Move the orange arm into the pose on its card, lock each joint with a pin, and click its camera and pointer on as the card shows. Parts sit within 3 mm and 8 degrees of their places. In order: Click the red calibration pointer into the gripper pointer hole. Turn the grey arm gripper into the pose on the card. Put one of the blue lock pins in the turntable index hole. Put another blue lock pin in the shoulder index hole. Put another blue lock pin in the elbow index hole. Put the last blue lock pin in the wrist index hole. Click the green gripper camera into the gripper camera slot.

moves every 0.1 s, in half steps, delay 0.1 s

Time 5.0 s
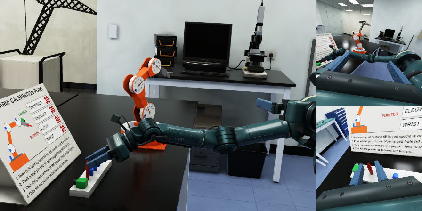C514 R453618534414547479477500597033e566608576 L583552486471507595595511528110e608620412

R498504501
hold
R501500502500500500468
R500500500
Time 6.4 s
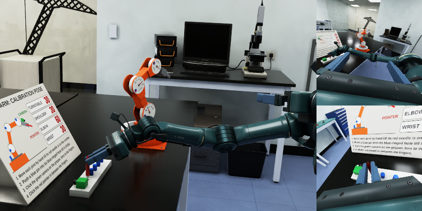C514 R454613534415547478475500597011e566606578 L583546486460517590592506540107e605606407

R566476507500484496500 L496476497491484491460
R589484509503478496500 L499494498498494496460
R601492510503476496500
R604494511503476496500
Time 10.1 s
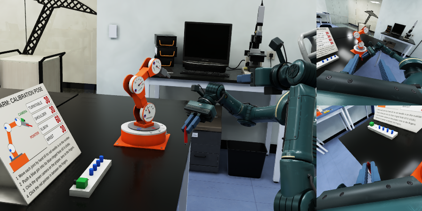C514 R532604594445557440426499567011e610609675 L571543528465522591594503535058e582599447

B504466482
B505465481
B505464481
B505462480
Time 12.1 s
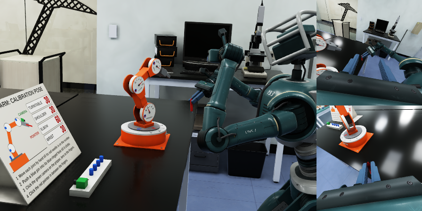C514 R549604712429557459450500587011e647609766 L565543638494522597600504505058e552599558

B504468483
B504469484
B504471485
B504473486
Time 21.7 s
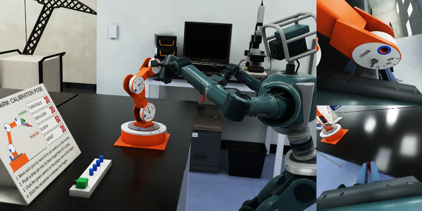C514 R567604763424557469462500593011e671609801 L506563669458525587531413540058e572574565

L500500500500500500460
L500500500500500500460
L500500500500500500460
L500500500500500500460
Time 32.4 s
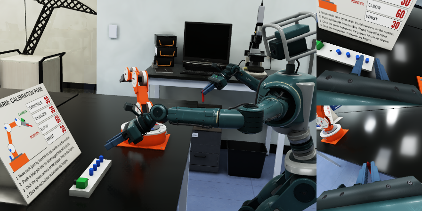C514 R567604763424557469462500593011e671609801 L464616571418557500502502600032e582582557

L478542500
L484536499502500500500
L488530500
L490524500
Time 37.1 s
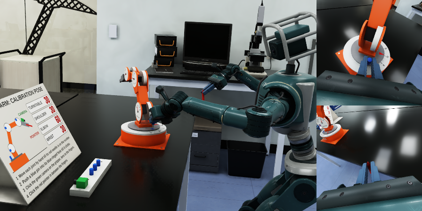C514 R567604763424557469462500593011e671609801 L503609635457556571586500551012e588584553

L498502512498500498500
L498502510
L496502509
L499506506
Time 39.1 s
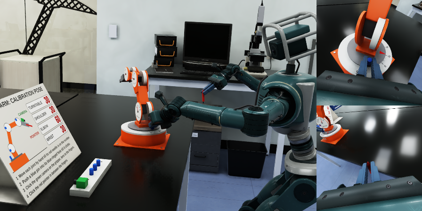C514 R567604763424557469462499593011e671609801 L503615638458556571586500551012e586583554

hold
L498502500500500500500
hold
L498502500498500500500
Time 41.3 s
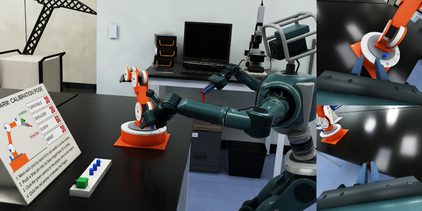C514 R567604763424557469462500593011e671609801 L490610612454560565576489564032e587583554

L428504414491468496500
L433504409488466500500
L440502402485466503500
L451502398486466510500
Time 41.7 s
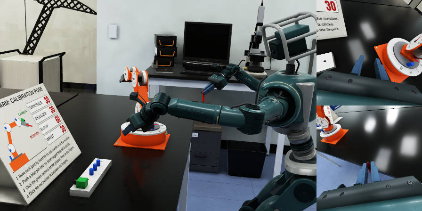C514 R567604763424557469462500593011e671609801 L477611595443565550561493579032e582582557

L458504395488466512500
L462510394496466513500
L461516398502468513500
L462522416506472513500e491498506
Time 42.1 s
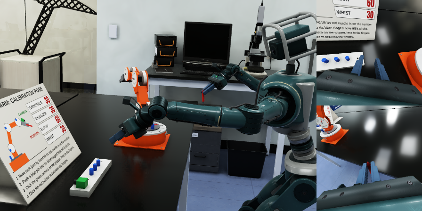C514 R567604763424557469462500593011e671609801 L468612572428562530539501592032e582583557

L464524439506478513500
L479516468
L494508491502496502500
hold
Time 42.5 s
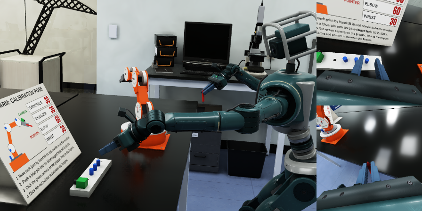C514 R567604763424558469462500593011e671608801 L462616560420556522527500596032e580583558

hold
hold
L491518503
L483536503
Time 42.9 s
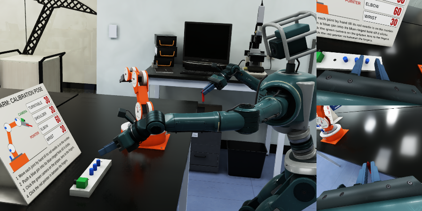C514 R567604763424557469462500593011e671608801 L462617561420556522526500596032e579583559

L481538505
L485530503
L489524504
L491522503
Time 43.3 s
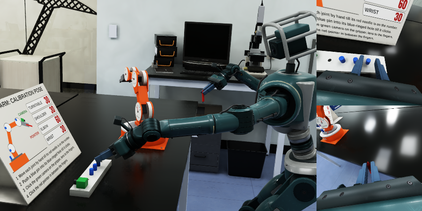C514 R567604763424557469462500593011e671608801 L458624561420556522527500596032e575585562

hold
L498504500
hold
L500500500498500500468
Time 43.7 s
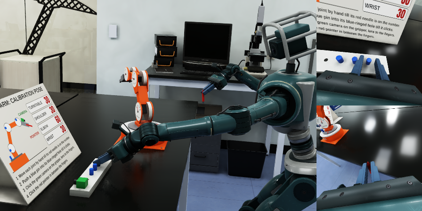C514 R567604763424557469462500593011e671608801 L457627562420556522526500596032e574586563

hold
hold
hold
hold
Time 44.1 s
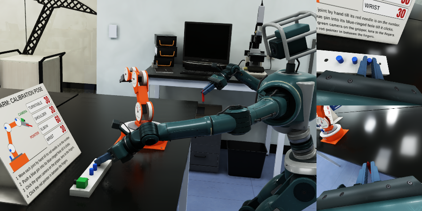C514 R567604763424557469462500593011e671608801 L457627562420556522526501596012e574585563

hold
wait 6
L500484498
L500468498
L502462502500506502500
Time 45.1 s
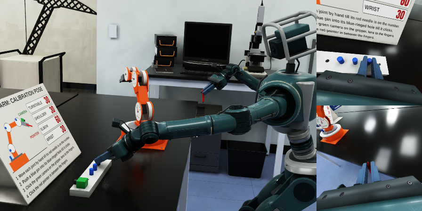C514 R567604763424557469462500593011e671608801 L457623561420556522526501596012e574584562

L501464504497514506500
L503472507494524509500
L506482513492530511500
L509488518492532513500
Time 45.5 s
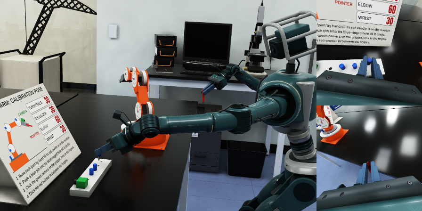C514 R567604763424557469462500593011e671608801 L458617563421552532542507591012e574584562

L515490519491532515500
L519490522489532516500
L521490522489532516500
L524492525489532516500
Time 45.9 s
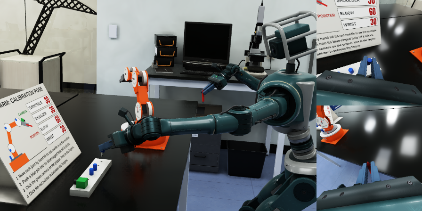C514 R567604763424557469462500593011e671608801 L462615568425546547561520577012e575586562

L526494525489530516500
L530492526489530516500
L534490526489530518500
L537490531489530518500
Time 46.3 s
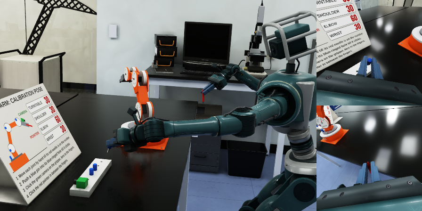C514 R567604763424557469462500593011e671608801 L468613573431541559572535559012e579586559

L541492534487528518500
L544490536487528518500
L548490537487528518500
L550490539486528520500
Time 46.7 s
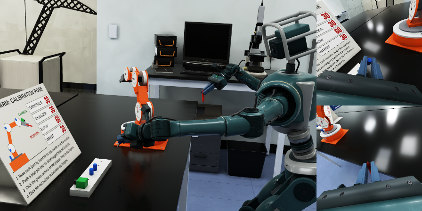C514 R567604763424557469462500593011e671608801 L478611581439539569577551539012e585585555

L553488544484526522500
L557488547484524522500
L560488551482522521500
L563488560482522521500
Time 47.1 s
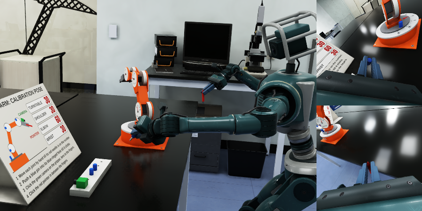C514 R567604763424557469462500593011e671608801 L491608592446539574572568517012e595582550

L562488566480520523500e546496482
L561488570477516524500e543498485
L558488575477512524500
L553492580475508524500
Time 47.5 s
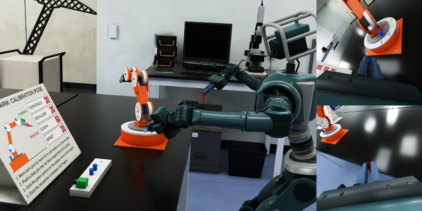C514 R567604763424557469462500593011e671608801 L504606608447542574559581496012e605581547

L546496583475504524500
L536496584475500524500
L528498580476498522500
L518500570478498521500e478472508
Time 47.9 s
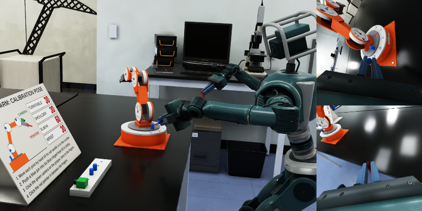C514 R567604763424558469462499593011e671608801 L513605626440546565544588479012e607576547

L510500557483496517500e472476511
L507502552483496515500
L502502555480496519500
L496504558478494522500
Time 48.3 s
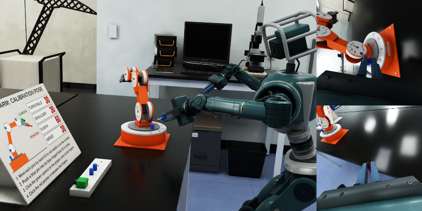C514 R567604763424557469462499593011e671608801 L515606639433546558532589467012e599576549

L487502551477492526500
L481500539477492526500
L484500522484496520500
hold
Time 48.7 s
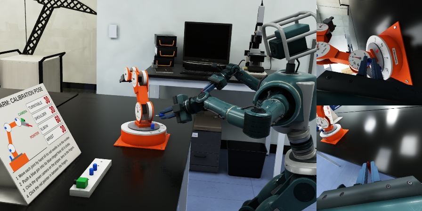C514 R567604763424558469462500593011e671608801 L512606648422541548518587454012e587585554

hold
hold
L500500500
hold
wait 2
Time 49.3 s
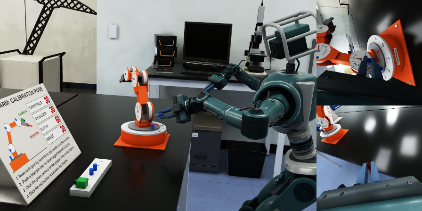C514 R567604763424557469462500593011e671608801 L512606648422541547518587454012e587586554

hold
L498500500
L494498499
L492496501
L490498498
L491500496500498500500
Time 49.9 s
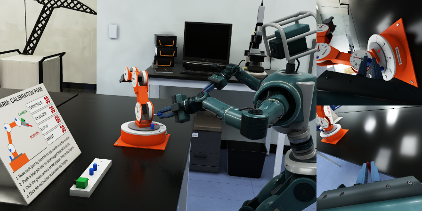C514 R567604763424557469462500593011e671608801 L510606647422541547518587454012e586586554

L491500496
L489500496
L489500496
L491500496
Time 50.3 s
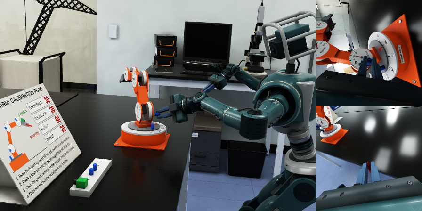C514 R567604763424557469462499593011e671608801 L508606646422541547518587454012e586586554

L489500496
L487500496
L485500495
L487500496
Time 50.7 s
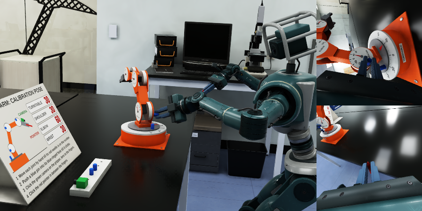C514 R567604763424557469462499593011e671608801 L506606646422541547518587454012e585586555

L491500496
hold
hold
L500500500500500500500
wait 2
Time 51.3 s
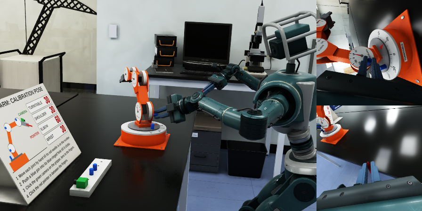C514 R567604763424557469462500593011e671608801 L506606646422541547518587454012e585586555

hold
L498500500500500500514
L498500500500500500513
hold
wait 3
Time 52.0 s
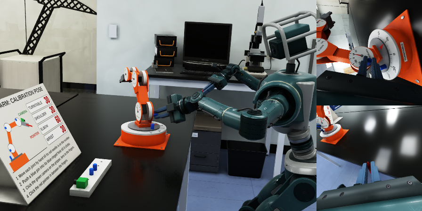C514 R567604763424557469462500593011e671608801 L506606646422541547518587454019e585586555

hold
hold
L512494492
L523486484
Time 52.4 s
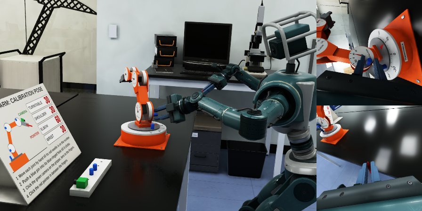C514 R567604763424557469462500593011e671608801 L506605645422541547518587454025e586586554

L525484482507494497500
L521486483513488494500
L511492486520484491500
L501494484524480488500
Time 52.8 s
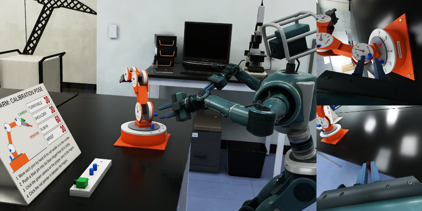C514 R567604763424557469462500593011e671608801 L511602641420540545525590464025e592582551

L494496479527478486500
L492496476527478486507
L489496472527476486500
L486496467527476486500
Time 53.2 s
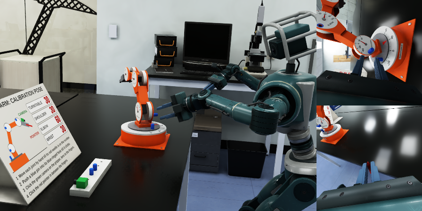C514 R567604763424557469462500593011e671608801 L509602636417541539539591488032e593580551

L484496463527478486500
L483496458527478486500
L481496456524476488500
L480498452524476488500
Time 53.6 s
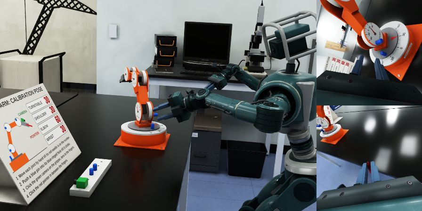C514 R567604763424557469462500593011e671608801 L505601627415542532548586514032e597578549

L478498449527476486500
L475500445527476486500
L474502443527478486500
L472504440526478488500
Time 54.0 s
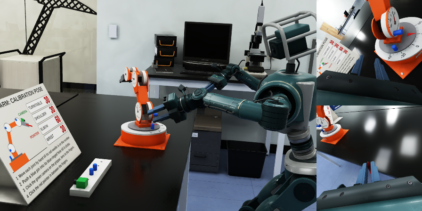C514 R567604763424557469462500593011e671608801 L499601613415545525552573544032e600576548

L471506434526478488500
L468510429526478488500
L463518424526478488500
L459524422528478489500
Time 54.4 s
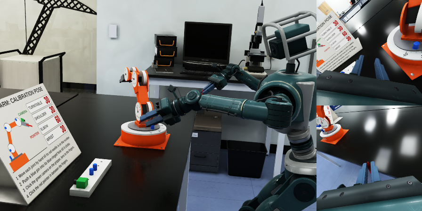C514 R567604763424557469462500593011e671608801 L493603600415548521549560563032e602574548

L453526419528478489500
L450526418528478489500
L448524418526476490500
L448522418526476490500
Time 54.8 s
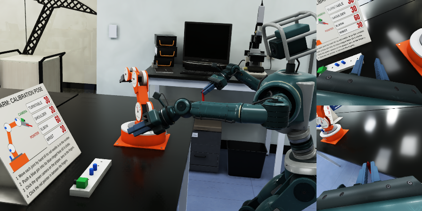C514 R567604763424557469462500593011e671608801 L481608581416551517541540582032e599577549

L446520415526476488500
L444520417524476488500
L445518421526476490500
L446518424526476490500
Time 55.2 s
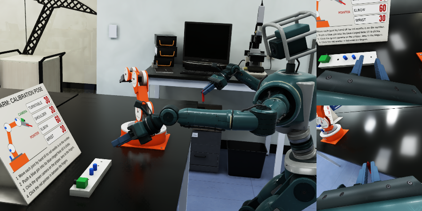C514 R567604763424557469462500593011e671608801 L469613563417555513527518595032e589584553

L451516434526476492500
L458516450525478496500
L477510471514486500500
L494504491504496501500
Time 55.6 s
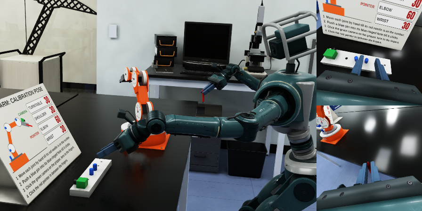C514 R567604763424558469462500593011e671608801 L460616552418556511513501599032e579590559

hold
hold
hold
L500498500
hold
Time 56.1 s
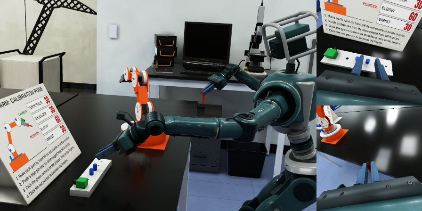C514 R567604763424557469462500593011e671608801 L460616551418556511513500599032e579590559

hold
L492518501
L483536503e479510515
L483538505500502498500e483506517
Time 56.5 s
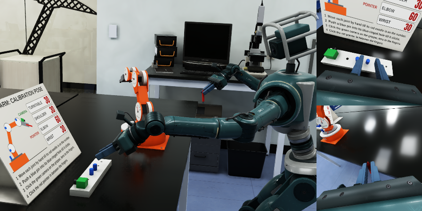C514 R567604763424557469462499593011e671608801 L459618551418556511513500599032e577591561

L487528502e483508515
L490524500
L491524503
L496514501
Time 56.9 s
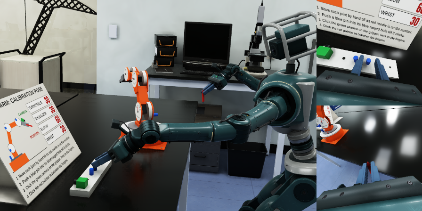C514 R567604763424557469462500593011e671608801 L456625552418556512514500599032e573593564

hold
hold
L500500498500500500468
hold
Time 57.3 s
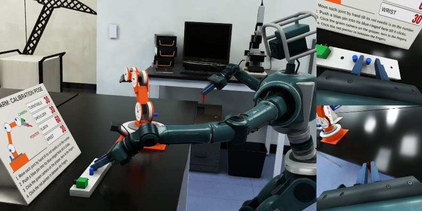C514 R567604763424557469462500593011e671608801 L455626552418556511514500599029e573594564

hold
hold
hold
hold
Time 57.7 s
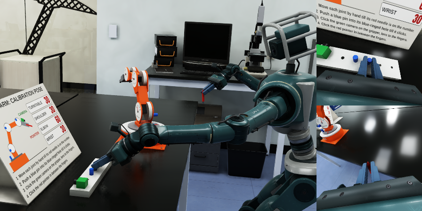C514 R567604763424557469462500593011e671609801 L455626552418556511514500599012e573594564

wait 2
L500484500
L500464502
L499444508496506501500
L498434520489512502500
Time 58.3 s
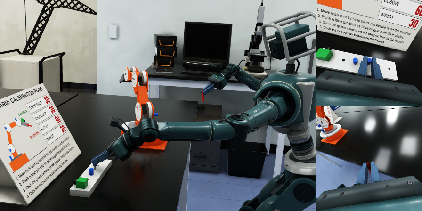C514 R567604763424557469462500593011e671608801 L455619553418556512516502599012e573591564

L498428544482520501500
L500428567475524502500
L502428580473526501500
L508430583473526501500
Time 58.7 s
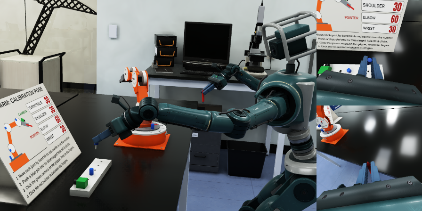C514 R567604763424557469462500593011e671609801 L456601568420558517534521591012e573587564

L516434584473524503500
L522436583473524503500
L528436580473524503500
L535436579471524503500
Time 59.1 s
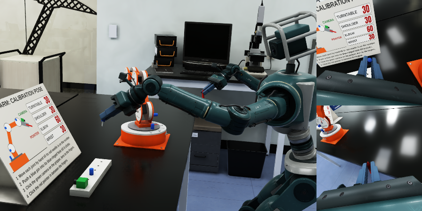C514 R567604763424557469462500593011e671608801 L461588584422559518547539579012e572584564

L546440575471524503500
L552444572473524505500
L559448569473524505500
L565454570472524507500
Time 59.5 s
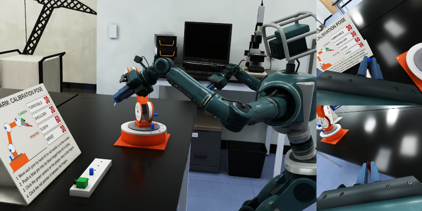C514 R567604763424557469462500593011e671609801 L472576601423561518558556559012e573582564

L570460573474526510500
L570468575476526508500
L567478581476526510500
L564486588478526512500
